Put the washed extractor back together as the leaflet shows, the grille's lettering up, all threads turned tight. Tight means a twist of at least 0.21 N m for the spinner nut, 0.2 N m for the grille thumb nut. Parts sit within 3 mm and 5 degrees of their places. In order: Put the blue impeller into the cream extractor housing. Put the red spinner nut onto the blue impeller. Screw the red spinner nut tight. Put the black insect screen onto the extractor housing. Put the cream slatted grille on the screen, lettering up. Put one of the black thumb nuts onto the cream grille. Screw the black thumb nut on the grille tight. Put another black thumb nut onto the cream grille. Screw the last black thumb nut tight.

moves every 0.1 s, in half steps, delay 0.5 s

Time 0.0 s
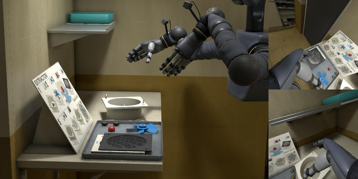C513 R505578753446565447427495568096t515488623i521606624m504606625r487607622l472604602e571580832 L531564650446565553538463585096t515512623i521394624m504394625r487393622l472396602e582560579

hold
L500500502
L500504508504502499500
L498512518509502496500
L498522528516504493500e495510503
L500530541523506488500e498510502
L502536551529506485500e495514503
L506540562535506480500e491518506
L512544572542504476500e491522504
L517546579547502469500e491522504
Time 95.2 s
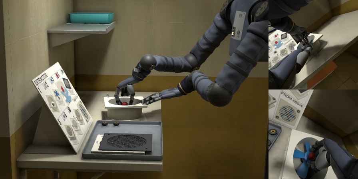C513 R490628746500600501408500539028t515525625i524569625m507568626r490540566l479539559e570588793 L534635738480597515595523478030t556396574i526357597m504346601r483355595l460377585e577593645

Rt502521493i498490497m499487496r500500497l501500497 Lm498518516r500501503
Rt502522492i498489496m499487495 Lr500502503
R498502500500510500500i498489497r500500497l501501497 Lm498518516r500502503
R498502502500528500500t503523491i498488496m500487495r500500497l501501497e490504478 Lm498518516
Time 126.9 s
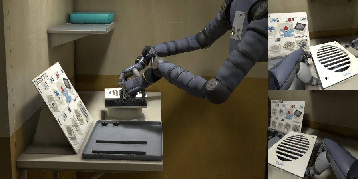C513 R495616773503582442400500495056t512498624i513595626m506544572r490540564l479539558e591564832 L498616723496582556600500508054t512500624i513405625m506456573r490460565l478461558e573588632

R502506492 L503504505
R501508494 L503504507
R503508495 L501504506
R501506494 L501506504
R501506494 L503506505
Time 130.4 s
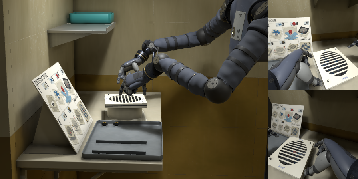C513 R494609777503582442400499494061t515495625i515599626m506544574r490540566l478539559e592560834 L499609718494582557600501508060t515504625i515402625m506456574r490460566l479461559e573586627

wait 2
Li500499500m500500501
Lt500502500i502497500m499499512
Lt500505499i506495499m498486534
Lt500507499i507494499m499463547
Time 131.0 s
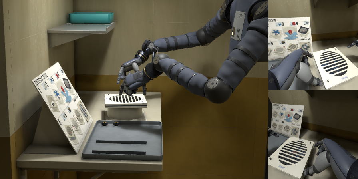C513 R494609777503582442400499494061t515495625i515599626m506544574r490540566l478539559e592560834 L499609718494582557600501508060t515504625i515402625m506456574r490460566l479461559e573586627

Lt500506499i507495499m501443537
Lm502457518
Lm502472502
Lm501488499
Lm500492499
L496502499496500499500t500488501i500510501m500509500
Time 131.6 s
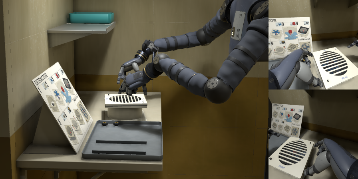C513 R494609777503582442400499494061t515495625i515599626m506544574r490540566l478539559e592560834 L499609718494582557600501508080t515510624i521396625m504435617r490460566l479461559e573586627

L487502502488496498500t500483501i500515501m500512500
L475504503478494496500t500485501i500514500m500512500
L467508502472492496500t500488500i500511500m500512500
L464514495468490496500t500486500i500512500m500512500
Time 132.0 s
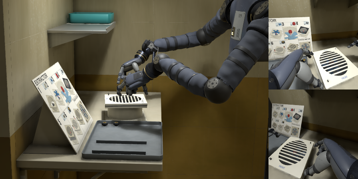C513 R494609777503582442400499494061t515495625i515599626m506544574r490540566l478539559e592560834 L499609718494582557600501508096t515512623i524394624m507396625r490460566l479461559e573586627

L465520489466490495500t500486500i500513500m500512500
L467524483464492495500t500488500i500512500m500512500
L467528479466494495500t500501500i499500500m500501500
L470532476466496495500t500501500i499500500m500501500r500500499
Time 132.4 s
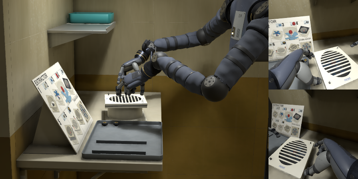C513 R494609777503582442400499494061t515495625i515599626m506544574r490540566l478539559e592560834 L495610718495588548599500511073t515496624i524410625m507407625r490460566l479461559e567583633

L473538470466496495500t500498500i500503500m500505500r500499500
L480542469470496496500t500496500m500505500
L486542479480498496500t500496500m500505500r500500501
L494534491490500498500i500501500m500501500r500500499
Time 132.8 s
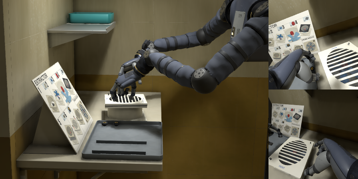C513 R494609777503582442400499494061t515495625i515599626m506544574r490540566l478539559e592560834 L488615714496597525598500518043t515481624i524424625m506422625r490460566l479461559e560578642

L499516496i500501500m500502500r500501500
Li500501500m500501500r500500499e499496496
Lr500500501
hold
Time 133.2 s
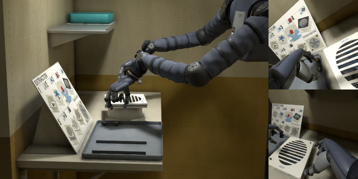C513 R494609777503582442400499494061t515495625i515599626m506544574r490540566l478539559e592560834 L483624707500600502598500521039t515480624i524427625m506426625r490460566l479461559e558575648

hold
L498510500
L498520500
L498528502
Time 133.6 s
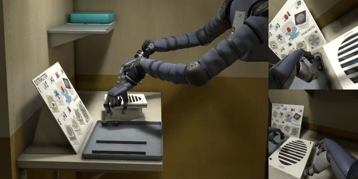C513 R494609777503582442400499494061t515495625i515599626m506544574r490540566l478539559e592560834 L482627706500600500598500520037t515479624i524428625m506428625r490460566l479461559e557575648

L496532501
L498536502
L500536500
L500528498
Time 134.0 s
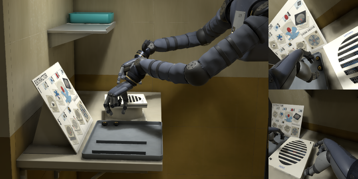C513 R494609777503582442400499494061t515495625i515599626m506544574r490540566l478539559e592560834 L482628706500600500598500520036t515479624i524428625m506428625r490460566l479461559e558575649

L500520498
L500510500
hold
hold
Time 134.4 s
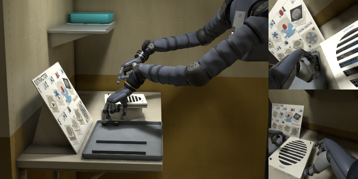C513 R494609777503582442400499494061t515495625i515599626m506544574r490540566l478539559e592560834 L481636707500600500598500520036t515479624i524428625m506428625r490460566l479461559e559577651

hold
L500500500t500495500i500505500m500505500
hold
Lt500495500i500505500m500505500
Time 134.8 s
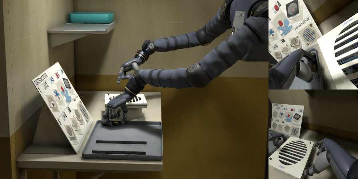C513 R494609777503582442400499494061t515495625i515599626m506544574r490540566l478539559e592560834 L481639707500600500598500520036t515479624i524428625m506428625r490460566l479461559e560578652

Lt500495500i500505500m500505500
Lt500495500i500505500m500505500
Lt500495500i500505500m500505500
Lt500495500i500505500m500506500
Lt500500499i500506500m500500499
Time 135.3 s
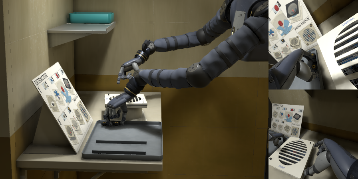C513 R494609777503582442400499494061t515495625i515599626m506544574r490540566l478539559e592560834 L481639707500600500598500520028t515475624i524432625m506432625r490460566l479461559e560578652

Lt500495498i499502499m500503498r500500499
Lt501487496i499504498m500505497r500500497l500499498
Lt502482495i499505497m499507497l501500497
Lt501486497i499505498m499506498r500500497l501500497
